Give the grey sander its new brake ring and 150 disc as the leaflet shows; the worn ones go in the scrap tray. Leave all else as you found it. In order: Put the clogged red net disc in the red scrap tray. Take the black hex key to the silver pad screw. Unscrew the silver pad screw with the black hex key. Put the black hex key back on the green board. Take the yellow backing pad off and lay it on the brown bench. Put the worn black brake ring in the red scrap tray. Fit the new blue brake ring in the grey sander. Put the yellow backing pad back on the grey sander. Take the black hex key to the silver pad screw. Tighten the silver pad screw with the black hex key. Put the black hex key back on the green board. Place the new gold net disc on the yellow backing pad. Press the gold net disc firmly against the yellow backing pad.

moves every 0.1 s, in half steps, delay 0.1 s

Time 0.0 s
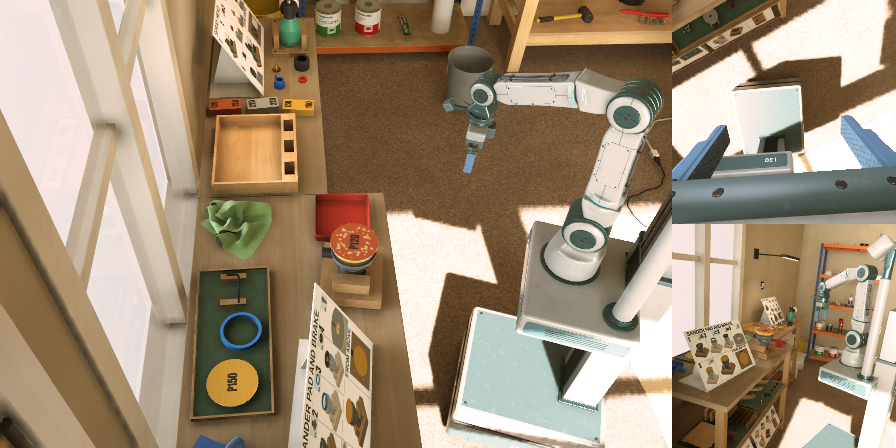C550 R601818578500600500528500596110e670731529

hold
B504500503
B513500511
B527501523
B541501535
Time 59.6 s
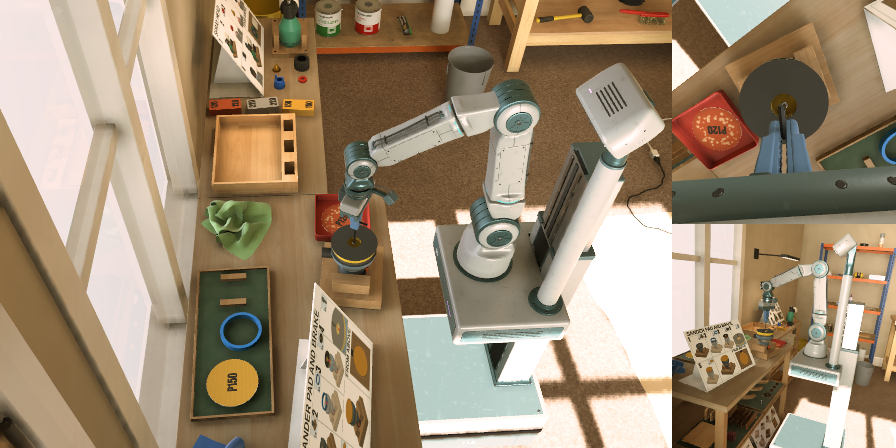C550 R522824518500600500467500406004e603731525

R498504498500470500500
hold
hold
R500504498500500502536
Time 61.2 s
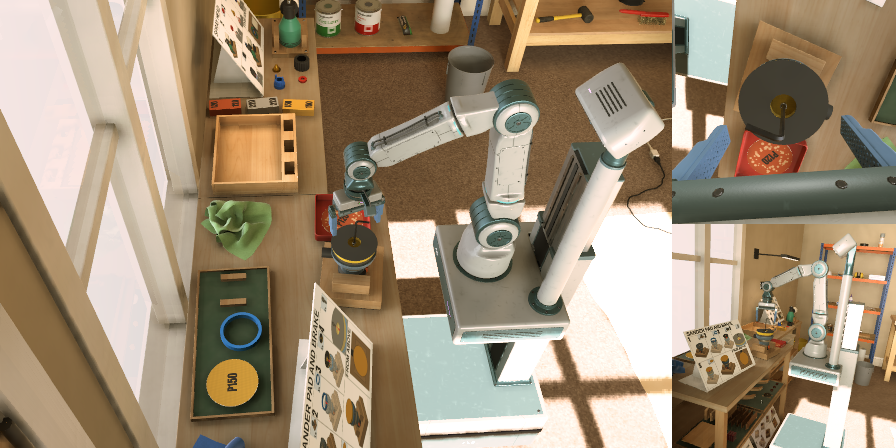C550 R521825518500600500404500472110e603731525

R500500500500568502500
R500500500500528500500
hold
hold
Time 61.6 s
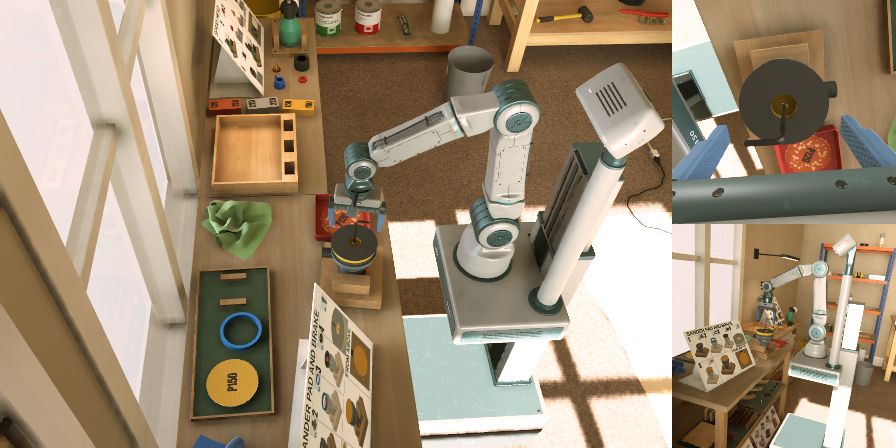C550 R521825518500600500401500512110e603731525

R502498502498500502500
R502496502496506504500
R502496502496544504500
R500498500498584502460
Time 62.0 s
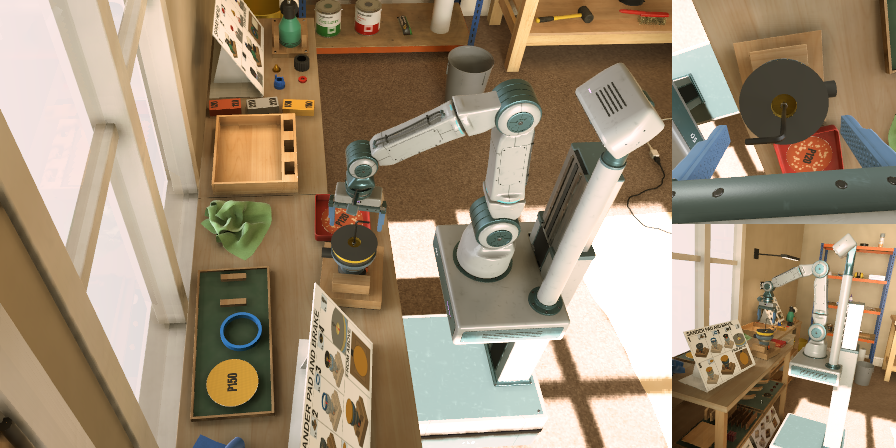C550 R522824519499600498401499516110e604731526

R500500500498606500500
R500500500498610498460
R500500500498612498470
R500500500498612498477
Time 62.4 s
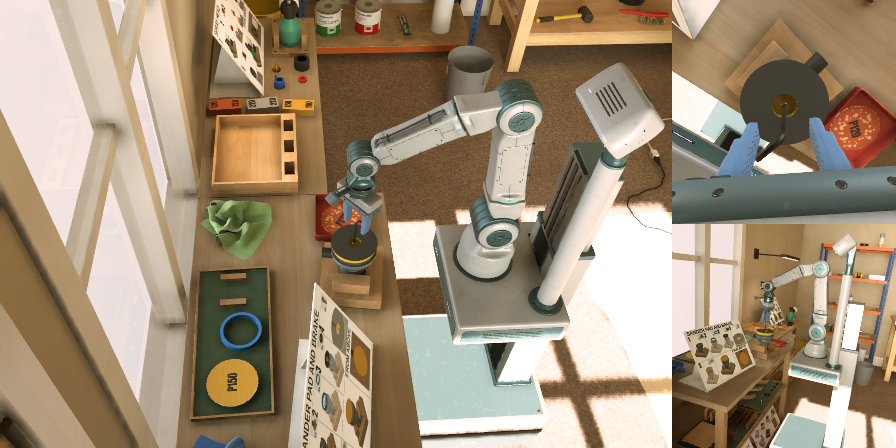C550 R522824519498600498437500578040e604731526

R500500500498612500500
R500500502498604500500
R500500500498568500500
hold
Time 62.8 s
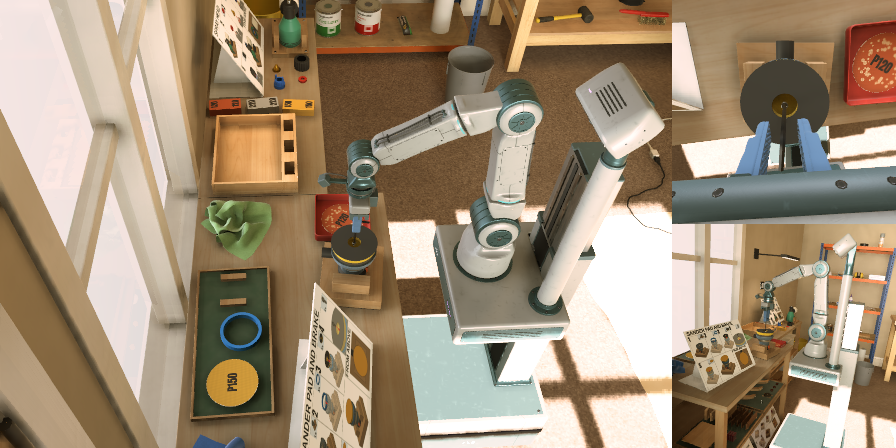C550 R522824519498600499507501600026e604731526

hold
R500500502500500500474
hold
hold
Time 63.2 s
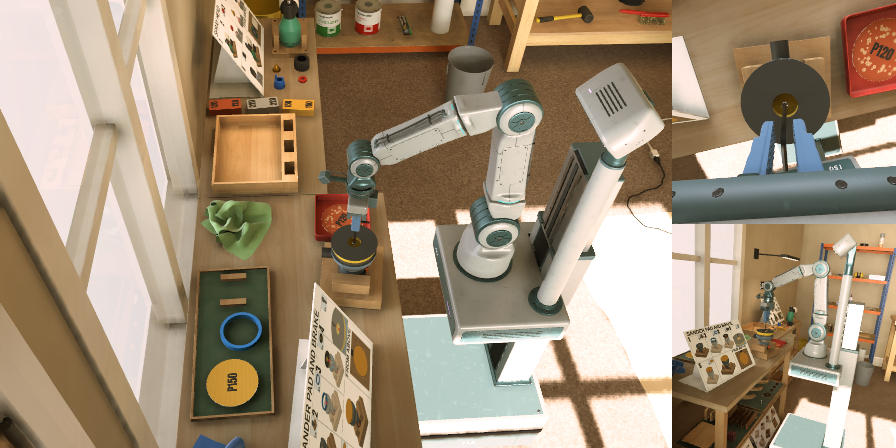C550 R522824519498600498512502599005e604731526

hold
R500500498
R500502498502500498500
R498504496502492496500
R498504498502456496500
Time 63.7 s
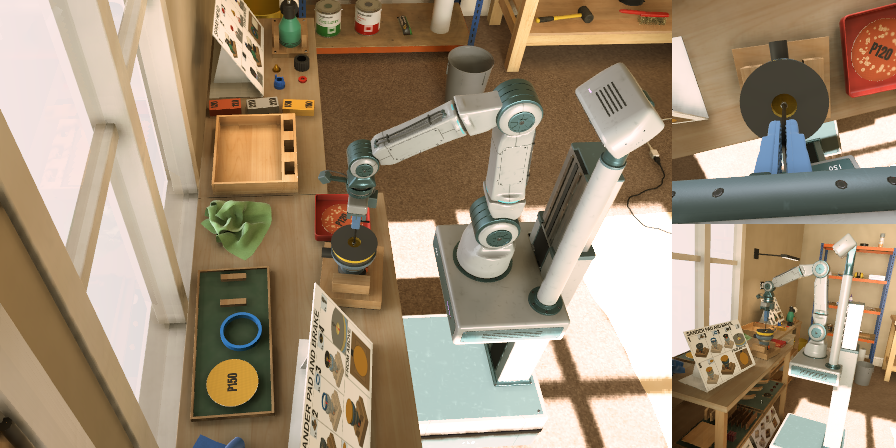C550 R522824519498600499512501599004e604731526

R498504498500416496500
R500504498500394498500
R500504498500388500500
R500504500498386500500
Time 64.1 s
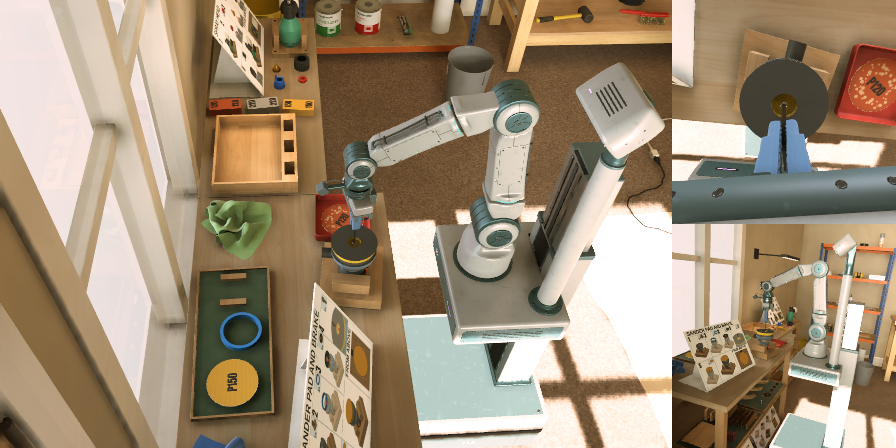C550 R521824518500600501465500594004e603731525

R500504500498386498500
R500504500500386498500
R500504498500388500500
R500504500500388500500
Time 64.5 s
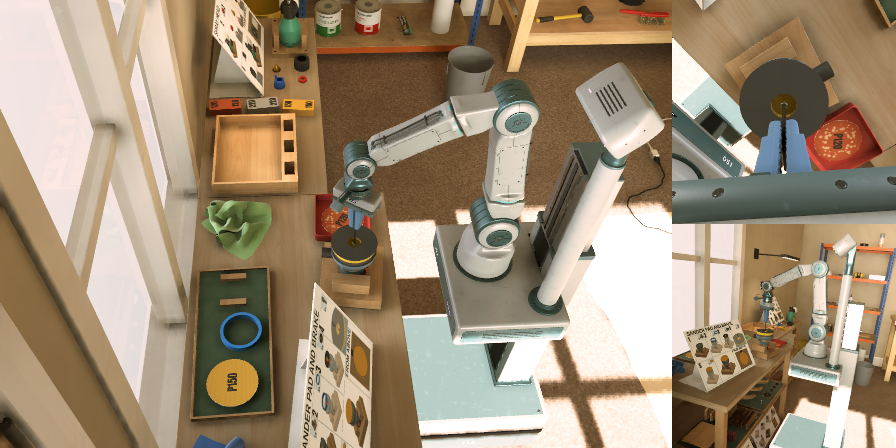C550 R521824518501600500409500542004e603731525

R500504500500386500500
R500504500500386500500
R500504500500386500500
R500504500500386500500
